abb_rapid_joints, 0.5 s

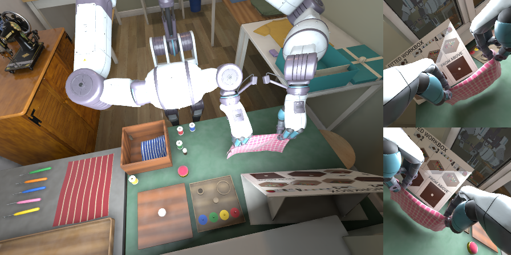R joints 79 15 -84 104 24 -89 83, 638 159 155, 0 0 -100, 100 4 0, 0, tips 16 52 150, 27 65 153, 9 56 79. L joints 38 59 -31 115 40 -63 34, 647 335 152, 0 0 -100, -99 13 0, 0, tips 23 -48 152, 26 -67 154, 8 -56 79. Torso joints 507. Base. Camera 939 -33 745, -56 5 -83, 18 98 -7
T_ROB_R: MoveAbsJ [79.2,15.4,-84.3,103.6,24.3,-89.3,82.5], vmax, fine, tool0;
T_ROB_R: g_MoveTo 0.0;
T_ROB_R: Set_thumb [16.2,52.2,150.3];
T_ROB_R: Set_index [27.4,65.3,153.4];
T_ROB_R: Set_middle [8.9,55.8,79.0];
T_ROB_L: MoveAbsJ [38.3,58.9,-31.1,114.6,40.4,-62.6,33.5], vmax, fine, tool0;
T_ROB_L: g_MoveTo 0.0;
T_ROB_L: Set_thumb [22.7,-48.3,152.3];
T_ROB_L: Set_index [26.4,-67.2,154.0];
T_ROB_L: Set_middle [8.5,-56.1,78.5];
Set_torso [507.0];
Set_base [0.0,0.0,0.0];

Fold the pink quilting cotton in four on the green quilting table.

T_ROB_R: MoveAbsJ [75.8,23.6,-88.1,111.3,13.3,-86.1,85.4], vmax, fine, tool0;
T_ROB_R: g_MoveTo 0.4;
T_ROB_R: Set_thumb [24.4,69.9,143.4];
T_ROB_R: Set_index [28.8,46.1,144.4];
T_ROB_R: Set_middle [8.9,55.3,79.4];
T_ROB_L: MoveAbsJ [31.9,54.1,-32.4,120.1,22.9,-60.5,43.4], vmax, fine, tool0;
T_ROB_L: Set_thumb [23.8,-70.5,143.6];
T_ROB_L: Set_index [28.4,-46.1,144.7];
T_ROB_L: Set_middle [8.5,-55.6,78.9];
Set_base [0.0,-0.1,0.0];
